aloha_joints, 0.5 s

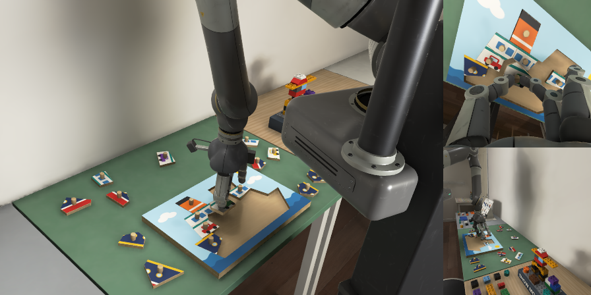R joints -50 57 -19 133 112 21 -45, 345 158 79, 0 0 -100, 77 -64 0, 7, tips 0 -16 175, 30 106 172, 0 14 177, -30 101 174. Torso joints 948. Base. Camera -436 630 782, 74 -43 -52, -45 -89 9
[-0.870, 0.991, -0.336, 2.327, 1.960, 0.364, -0.787, 0.05, 0.000, -0.016, 0.175, 0.030, 0.106, 0.172, 0.000, 0.014, 0.177, -0.030, 0.101, 0.174, 0.948, 0.000, 0.000, 0.000]

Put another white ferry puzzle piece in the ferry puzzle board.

[-0.908, 1.050, -0.334, 2.325, 2.078, 0.415, -0.802, 0.00, 0.000, -0.008, 0.172, 0.030, 0.108, 0.171, 0.000, 0.001, 0.172, -0.030, 0.099, 0.175, 0.949, 0.000, 0.000, 0.000]
